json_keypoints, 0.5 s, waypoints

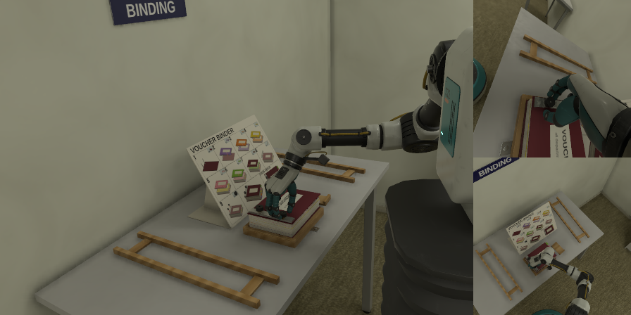R 398 -410 94, 0 -1 -100, 68 73 -1, 30, tips 15 24 124, 24 69 125, 6 69 125, -10 40 66, -22 39 60. Base. Camera 235 659 696, 25 -90 -36, -97 -23 -9
{"arm": {"points": [398.7, -408.2, 214.2, 381.2, -428.1, 94.5, 415.5, -391.6, 93.9], "thumb": [15.1, 24.2, 124.0], "index": [23.5, 69.1, 125.0], "middle": [6.4, 69.5, 125.1], "ring": [-9.9, 40.4, 65.9], "little": [-21.5, 39.0, 59.7]}, "base": [0.0, 0.0, 0.000]}

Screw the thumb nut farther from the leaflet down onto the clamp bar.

{"arm": {"points": [400.8, -408.6, 214.9, 396.0, -429.0, 94.9, 405.8, -388.0, 95.0], "thumb": [15.2, 30.0, 124.0], "index": [23.6, 70.0, 125.1], "middle": [6.4, 64.5, 125.1], "ring": [-9.9, 40.4, 65.7], "little": [-21.3, 39.0, 59.7]}, "base": [0.1, -0.1, 0.000]}
